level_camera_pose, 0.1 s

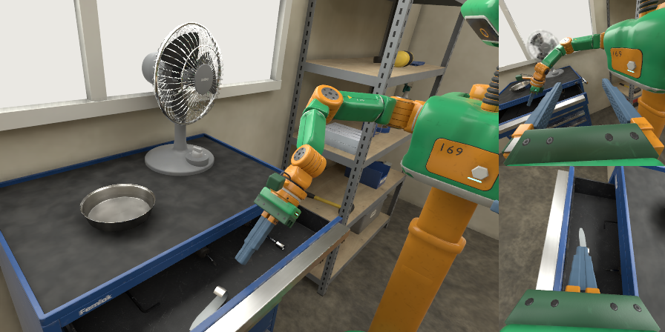R 31 423 456, -50 76 -42, -72 -9 69, 0. L 452 232 414, -48 7 87, 87 11 47, 80. Camera 538, 4 44 90, 99 -10 0
R508606364450576458428491569000 L613558354452507587587511547080

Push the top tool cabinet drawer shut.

R520606361455584471429485569000 L613558353452507587587511547080
